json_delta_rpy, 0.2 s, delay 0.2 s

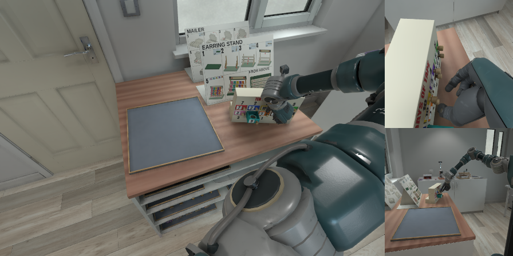R 184 -703 920, 43 -38 -82, -88 -39 -28, 13, tips 15 27 124, 15 66 126, 6 44 74, -9 40 66, -21 39 60. Base. Head -50 48. Camera 101 -67 1421, 43 -51 -74, -77 -64 0

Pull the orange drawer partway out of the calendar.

{"arm": {"position": {"x": 1.9, "y": 1.0, "z": -8.9}, "rotation": {"roll": -5.4, "pitch": 3.1, "yaw": 3.9}, "grip": 0.14}}
